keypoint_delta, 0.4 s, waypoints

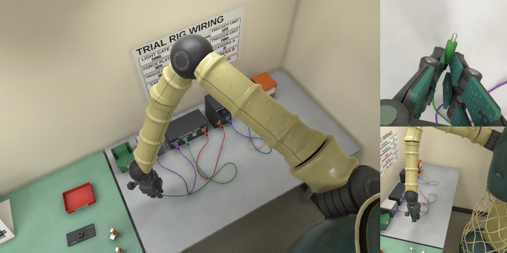R -232 1181 449, 8 100 0, 9 0 100, 11. Base. Camera 1264, -6 83 55, 100 7 0

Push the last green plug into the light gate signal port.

R451501536487499505502500478 B500500500
